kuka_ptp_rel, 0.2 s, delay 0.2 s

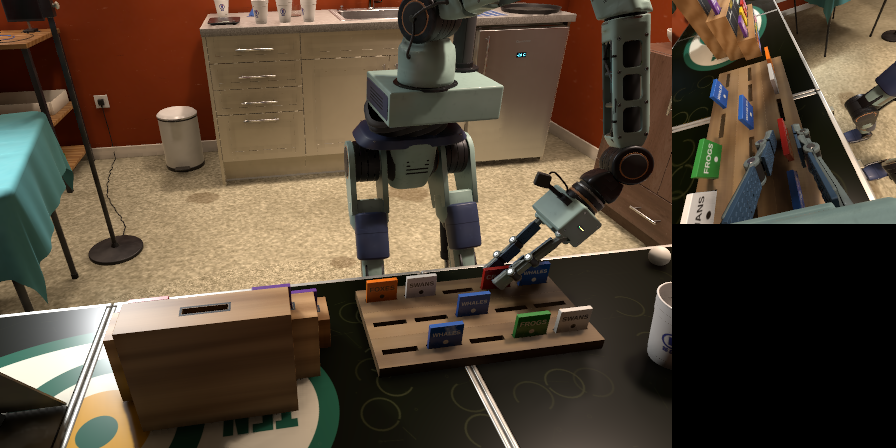R joints -32 64 -7 99 138 -51 156, 453 16 55, -2 -70 -72, -100 3 0, 30. Torso joints 374. Base. Camera 1135 -416 596, -85 15 -50, 18 98 -2

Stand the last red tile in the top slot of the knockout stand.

PTP_REL {A1 0.02, A2 0.11, A3 0.01, A4 -0.15, A5 0.06, A6 -0.13, A7 -0.05}
GRIP(0.0)
